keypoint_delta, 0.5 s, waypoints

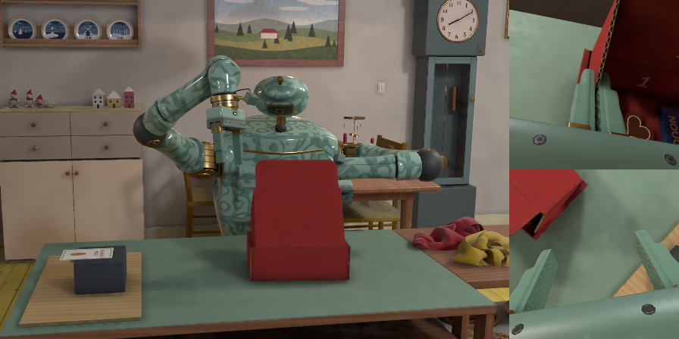R -58 256 1545, 9 97 -24, -47 -17 -87, 76. L 212 405 1606, 7 38 -92, -100 -1 -8, 2. Base. Camera 545, 0 18 98, 100 -1 0

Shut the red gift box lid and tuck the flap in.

R637493481443502539522511516 L500500500496499500505500500 B500500500
